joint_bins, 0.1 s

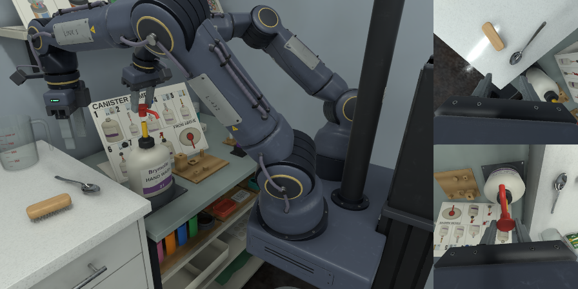R joints -34 59 31 51 -55 84 64, 533 157 318, 32 -3 -95, 7 100 -1, 36. L joints 20 25 15 71 -26 83 -146, 505 378 308, 0 0 -100, 63 -78 0, 58. Torso joints 528. Base. Camera -151 708 599, 54 -72 -43, -80 -60 -2

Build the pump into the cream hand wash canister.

129 127 128 131 128 126 129 1 128 128 128 128 128 128 128 133 128 128 128 128
